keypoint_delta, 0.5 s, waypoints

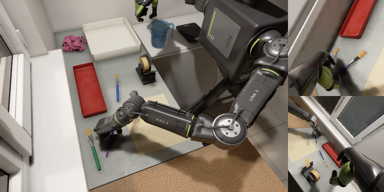R 12 440 785, -7 100 -5, -76 -9 -64, 20, tips 17 22 106, 17 72 108, 6 43 74, -10 40 66, -22 39 59. L -135 721 383, -3 98 -20, 99 0 -14, 20, tips 17 -22 106, 17 -72 107, 7 -43 74, -10 -40 66, -22 -39 59. Base. Camera 743, 1 77 64, 100 -1 0

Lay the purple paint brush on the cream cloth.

R500500500496500497503501503t500500500i499500500m500500500r500500500l500500500 L498527498500500500500500499t500500500i500500500m500500500r500500500l500500500 B500500500
